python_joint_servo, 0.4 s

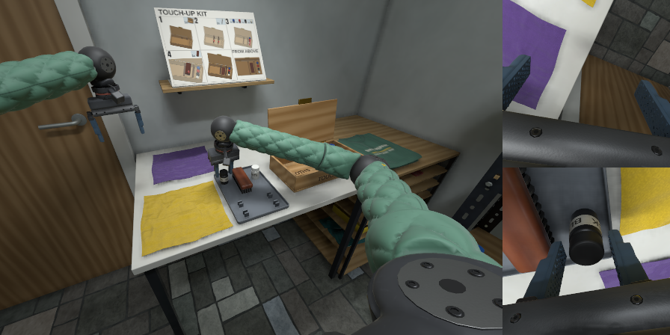R joints 61 58 -56 111 68 -97 55, 764 -359 55, 21 -3 -98, 16 99 0, 46. L joints 101 14 -88 70 98 -97 57, 904 -66 247, 0 0 -100, 0 100 0, 110. Torso joints 541. Base. Head -35 32. Camera 137 -56 521, 69 -48 -54, -57 -82 0
right.servo_j([1.064, 1.008, -0.972, 1.943, 1.192, -1.687, 0.963])
right.gripper.move(0.046)
left.servo_j([1.762, 0.239, -1.540, 1.229, 1.714, -1.699, 1.003])
left.gripper.move(0.110)
torso.move(0.541)
base.move(0.000, 0.000, 0.000)
head.move(-0.611, 0.560)

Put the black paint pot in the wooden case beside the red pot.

right.servo_j([1.064, 1.009, -0.972, 1.944, 1.193, -1.687, 0.964])
right.gripper.move(0.037)
head.move(-0.609, 0.560)
